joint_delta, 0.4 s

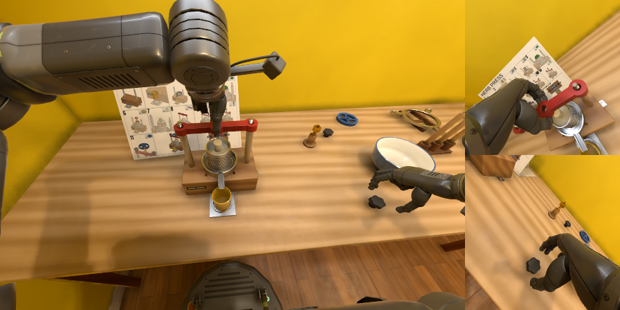R joints 117 122 -107 124 92 -63 -17, 281 -469 62, 0 0 -100, 95 32 0, 62, tips 15 8 125, 24 86 126, 6 86 126, -10 40 66, -22 39 59. L joints 114 20 -84 111 76 -97 89, 430 3 232, 0 3 -100, -100 -2 0, 34, tips 15 -19 125, 24 -69 126, 7 -69 125, -10 -43 56, -22 -42 51. Torso joints 264. Base. Head -5 45. Camera 103 -9 490, 65 -6 -76, -8 -100 0

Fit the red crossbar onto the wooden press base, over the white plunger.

R490502458489495542465501t500500500i500500500m500500500r500500499l500500499 L500499500500500500501518t500507500i500489500m500489500r500501504l501502505 B500500500 E499500
